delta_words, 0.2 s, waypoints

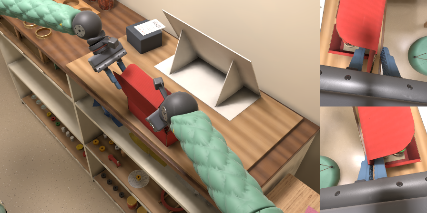R 4 780 705, -24 77 59, 77 -22 60, 5. L -111 768 841, 50 80 -35, -77 22 -60, 32. Base. Camera 939, 1 72 69, 100 -1 0

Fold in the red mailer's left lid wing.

R right 0 ccw 1 close 5 L right 0 tipaway 0 open 4 B500500500
